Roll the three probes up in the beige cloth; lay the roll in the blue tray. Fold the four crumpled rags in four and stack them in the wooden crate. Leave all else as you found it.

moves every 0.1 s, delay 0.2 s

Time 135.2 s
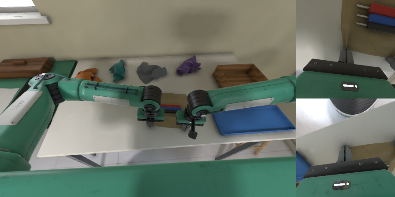C553 R545645312500600500400500508002e634566308 L505645315500600500600500492002e412588325 E497553

R498502498
hold
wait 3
R500497500498500500500e500494501 L499496500498500500500
R500491502495500500500 L499490501495500500500
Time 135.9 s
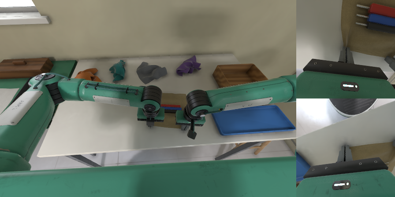C553 R545645311500600500400500508002e634566309 L505645315500600500600500492002e412588325 E497553

R499486505491500501500 L499486504491499500500
R500484507488500501500 L500484507488500501500
R500483511486500501500 L500483511486500501500
R501482515484500501500 L501482514485500501500
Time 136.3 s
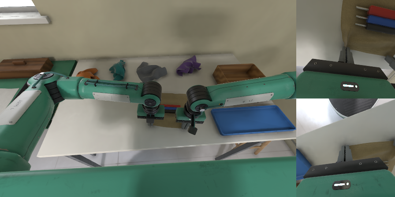C553 R545640313499599488400500508002e634562309 L505640317499599488600500492002e412586325 E497553

R500484518483500501500 L500484517483500501500
R500486521483500501500 L501486520483500501500
R501489525483500501500 L501489522483500501500
R502493527483500501500 L501492524483500501500e517498504
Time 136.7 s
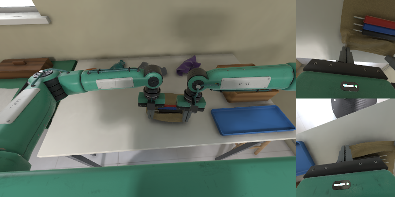C553 R545634321497594465400500508002e632561311 L506634324497593464600500492002e415585326 E497553

R501498527483500501500 L501497525482500501500e520491506
R501502526483499501500 L501502525483500501500e524492506
R501506524483499501500 L501506523483500501500e527495505
R500508521483500501500 L501508519483500501500e530496504
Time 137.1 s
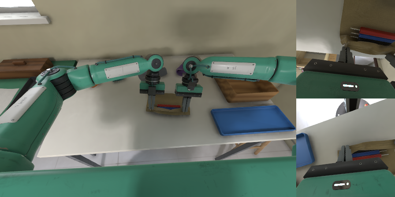C553 R546633331495583445400500508002e625564317 L506632333496583444600500492002e423583328 E497553

R500509516483500501500 L500508516484500501500e532498503
R500509513484500501500 L500508513485500501500e533500501
R500507510485500500500 L499507509486500501500e533501500
R500505507487500500500 L499505507488500501500e531502499
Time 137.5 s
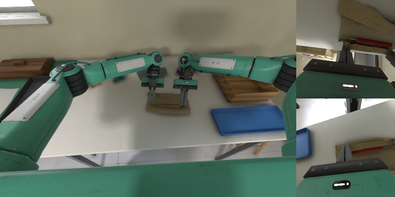C553 R547636340494566425400499508002e615571323 L507636342494566425600500492002e436582330 E497553

R500503503493500500500 L500503503493500500500e522503499
L500501500
hold
hold
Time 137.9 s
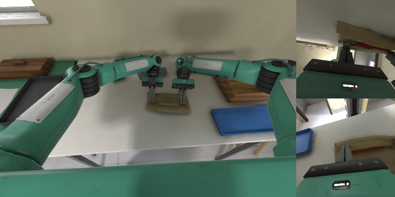C553 R547638343493554416400500508002e609575325 L507638344494554416600499492002e444582329 E497553

hold
R499499501500500500506 L499499501500500500506
R500498503 L499498503e509497500
R500498506 L500498505e513492501
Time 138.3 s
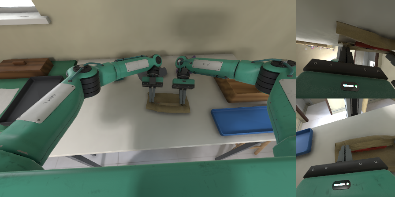C553 R547638343493554416400500508006e609575325 L507638345494554416600500492007e444582329 E497553

R500498509500500500506 L500497508501500500505e515490501
R500498510502500500500 L500497509502500500500e514493500
R499497510504500499510 L499497510504500500510e511495500
R499495509507500499500 L500496509506500500500e506493500
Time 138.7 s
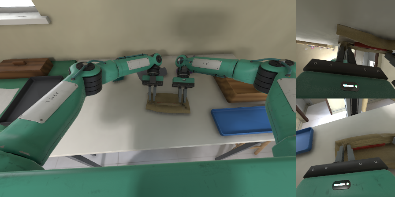C553 R547638346493554416400500508012e607574326 L507638348494554416600500492012e448578330 E497553

R500493510509500499508 L500493510509500499509
R501490511512500499500 L500490511512500499500
R500489512514500499500 L500488511514500499500
R500491507510500500500 L500492507510500499500
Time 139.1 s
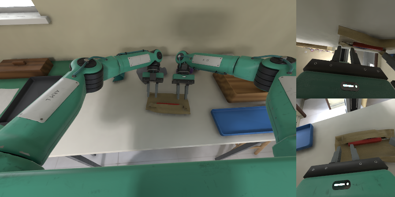C553 R548636351494563422400500508030e609570326 L508636352494563422600500492031e447573331 E497553

R500496502 L499496502
hold
hold
R499498495507500499500 L498499495507500500500
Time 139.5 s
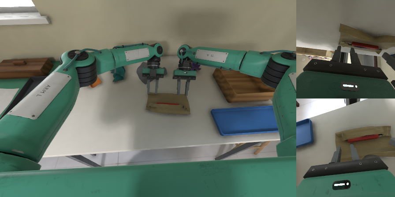C553 R548633354494571430400500508030e611568326 L508633355495571430600500492031e444570332 E497553

R499497491514500499500 L497499491514500500500
R500496490517500499500e519485490 L496497489517500499500e470478501
R500497491517500499497 L496498489517500498500
R500497492517500499500 L496498491517499498500
